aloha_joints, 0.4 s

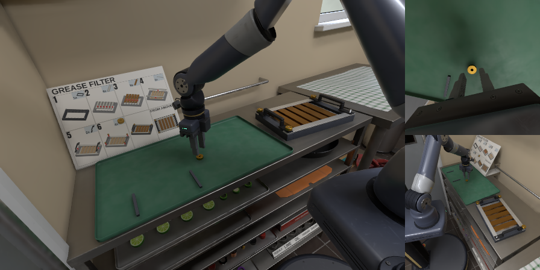R joints -51 49 73 0 58 -1, 391 410 51, 0 0 -100, 78 -62 0, 33. Torso joints 532. Base. Camera -127 449 417, 85 -9 -52, -17 -98 -10
[-0.890, 0.859, 1.267, 0.001, 1.018, -0.009, 0.30, 0.532, 0.000, 0.000, 0.000]

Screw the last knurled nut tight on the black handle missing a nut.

[-0.890, 0.908, 1.279, 0.001, 0.957, -0.009, 0.30, 0.532, 0.000, 0.000, 0.000]
